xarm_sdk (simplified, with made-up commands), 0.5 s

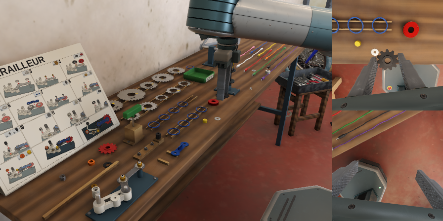R 326 -501 1009, 0 0 -100, -56 -83 0, 128. L 455 228 864, 0 0 -100, 16 -99 0, 46. Base. Camera 55 1179 1323, 50 -74 -46, -83 -56 0
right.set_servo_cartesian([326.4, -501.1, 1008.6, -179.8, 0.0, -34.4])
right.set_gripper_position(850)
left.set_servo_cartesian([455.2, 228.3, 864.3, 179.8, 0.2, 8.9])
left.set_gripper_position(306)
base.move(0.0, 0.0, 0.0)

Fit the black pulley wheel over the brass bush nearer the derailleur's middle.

right.set_servo_cartesian([326.3, -500.5, 1008.9, -179.9, 0.0, -34.4])
left.set_servo_cartesian([462.1, 370.4, 871.4, 180.1, 0.1, 6.5])
left.set_gripper_position(274)
base.move(0.1, 0.2, 0.0)
